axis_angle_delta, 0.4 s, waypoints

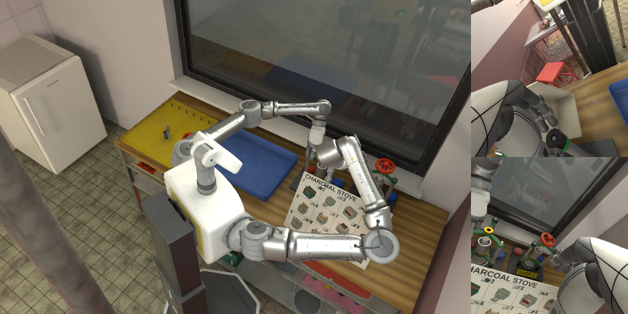R 533 -179 1254, 0 0 -100, 100 0 0, 104, tips 9 -10 133, 25 112 135, 6 113 135, -11 113 131. L 694 98 1035, 1 -1 -100, 77 64 0, 30, tips 15 -26 134, 25 -73 135, 7 -73 134, -11 -46 60. Base. Camera -334 -732 2407, 39 55 -74, 81 -58 -1

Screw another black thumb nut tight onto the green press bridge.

right position: -0.1 0.1 0.1; thumb: 0.0 0.0 0.0; middle: 0.0 0.0 0.0; ring: 0.0 0.0 0.0
left position: -0.1 0.3 0.0; rotation: 0.01 0.01 1.00 40.3; gripper: 1.3; thumb: 0.1 -0.7 -0.1; index: 0.0 0.1 0.0; middle: 0.0 0.0 0.0; ring: 0.0 0.0 0.0
base: 0.0 0.0 0.0
